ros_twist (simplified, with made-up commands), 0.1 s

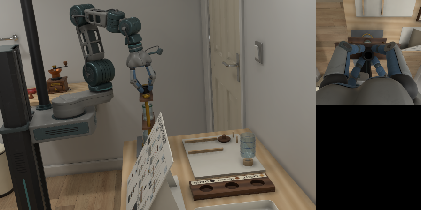R 399 -132 297, 14 -5 -99, -79 -61 -8, 32, tips 0 -26 157, 25 0 158, 0 25 158, -27 0 157. Base. Camera 177 -1686 692, 16 94 -29, 98 -20 -8

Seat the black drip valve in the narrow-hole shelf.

twist: {linear: {x: 0.000, y: 0.001, z: 0.055}, angular: {x: 0.00, y: 0.00, z: 0.00}}
gripper: {position: 0.046}
thumb: {thumb_x: 0.000, thumb_y: -0.024, thumb_z: 0.000}
index: {index_x: 0.028, index_y: 0.000, index_z: 0.001}
middle: {middle_x: 0.000, middle_y: 0.029, middle_z: 0.001}
ring: {ring_x: -0.015, ring_y: 0.000, ring_z: 0.001}
cmd_vel: {linear: {x: 0.000, y: 0.000}, angular: {z: 0.00}}
